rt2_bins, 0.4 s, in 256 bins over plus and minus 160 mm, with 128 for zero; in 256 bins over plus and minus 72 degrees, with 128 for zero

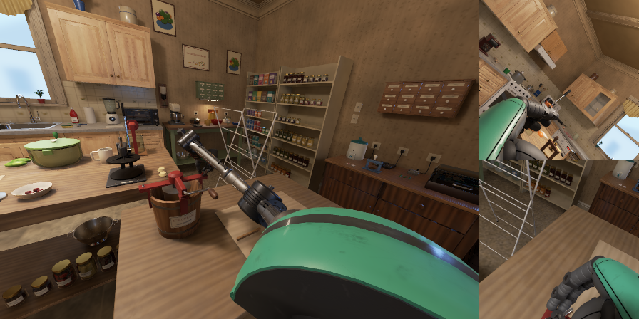R 552 -604 1060, 33 -10 -94, -29 -96 0, 12, tips 14 32 124, 23 56 124, 6 61 125, -10 41 57, -22 41 52. L 529 255 1246, 83 -54 9, -51 -82 -25, 96, tips 15 12 123, 21 -106 124, 4 -106 125, -13 -107 122, -28 -104 102. Base. Head -60 18. Camera 75 -81 1387, 45 -82 -35, -86 -50 7

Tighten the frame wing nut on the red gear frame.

0 127 129 128 127 124 96 255 129 129 128 128 128 128 128 127 128 128 128 128 128 128 128 128 128 128 128 128 128 0 128 128 128 128 128 128 128 128 128 128 128 128 128 128 128 128 128 128 128 128
